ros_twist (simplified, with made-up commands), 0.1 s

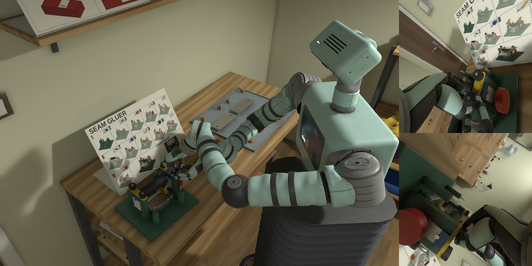R 519 -96 150, 92 -30 -24, 31 95 1, 10, tips 12 23 104, 13 54 105, 6 36 56. L 523 -96 155, 1 0 -100, -99 -16 -1, 9, tips 16 -23 104, 13 -54 105, 5 -36 56. Base. Camera 463 763 992, -3 -79 -61, -100 4 0

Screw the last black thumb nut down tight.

right_twist: {linear: {x: 0.000, y: 0.000, z: 0.000}, angular: {x: -0.04, y: 0.01, z: -0.51}}
right_gripper: {position: 0.000}
right_thumb: {thumb_x: 0.000, thumb_y: 0.000, thumb_z: 0.000}
right_index: {index_x: 0.000, index_y: 0.000, index_z: 0.000}
right_middle: {middle_x: 0.000, middle_y: 0.000, middle_z: 0.000}
left_twist: {linear: {x: -0.002, y: 0.001, z: -0.005}, angular: {x: 0.01, y: 0.00, z: -0.49}}
left_gripper: {position: 0.000}
left_thumb: {thumb_x: 0.000, thumb_y: 0.000, thumb_z: 0.000}
left_index: {index_x: 0.000, index_y: 0.000, index_z: 0.000}
left_middle: {middle_x: 0.000, middle_y: 0.000, middle_z: 0.000}
cmd_vel: {linear: {x: 0.000, y: 0.000}, angular: {z: 0.00}}
